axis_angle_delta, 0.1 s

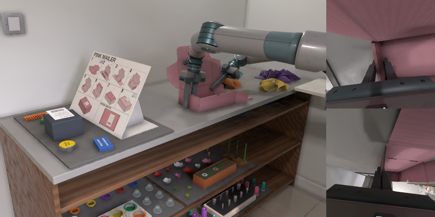R 738 -193 890, 22 81 -55, -96 29 4, 2. L 730 43 861, 4 13 -99, -29 -95 -14, 28. Base. Camera -78 1256 1381, 58 -73 -35, -78 -63 2

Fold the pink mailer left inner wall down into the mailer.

right position: -0.1 0.0 -0.8; rotation: -0.03 0.83 0.56 0.2; gripper: 0.0
left position: 0.1 -0.1 2.9; rotation: -0.89 0.45 0.00 2.9
base: 0.0 0.0 0.0
